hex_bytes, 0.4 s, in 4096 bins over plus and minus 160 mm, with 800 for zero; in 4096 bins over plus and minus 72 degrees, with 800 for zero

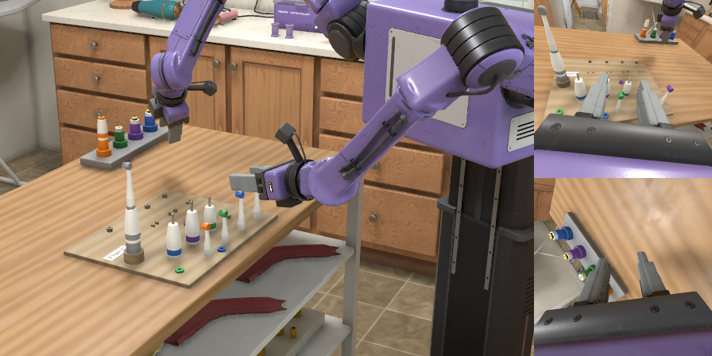R -220 636 1875, -11 81 57, 44 55 -71, 40. L -35 580 1439, -71 25 66, 69 1 73, 42. Base. Camera 742, 0 37 93, 100 0 0

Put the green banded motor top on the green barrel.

6BDBD25836EA7553C79258008008008008008008E6800800800
